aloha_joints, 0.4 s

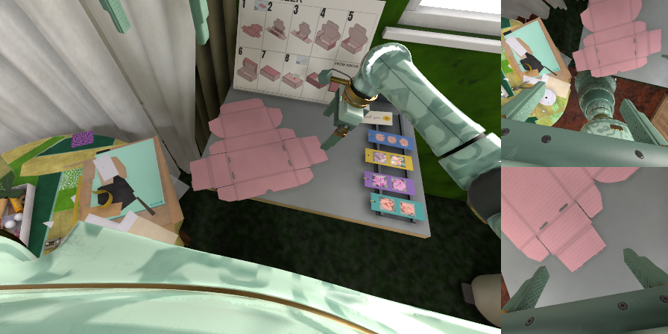R joints 63 19 -58 72 97 -107 -15, 553 -101 895, 1 23 -97, 100 2 1, 110. L joints 139 46 -111 110 158 -112 96, 405 210 1204, 0 0 -100, 0 -100 0, 110. Torso joints 355. Base. Camera 124 15 1374, 48 11 -87, 23 -97 0
[2.434, 0.795, -1.929, 1.926, 2.756, -1.947, 1.678, 1.00, 1.095, 0.333, -1.004, 1.252, 1.697, -1.860, -0.270, 1.00, 0.355, 0.000, 0.000, 0.000]

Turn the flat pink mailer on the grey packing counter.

[2.379, 0.822, -1.914, 1.970, 2.692, -1.917, 1.626, 1.00, 1.097, 0.330, -1.004, 1.248, 1.697, -1.859, -0.271, 1.00, 0.355, 0.000, 0.000, 0.000]
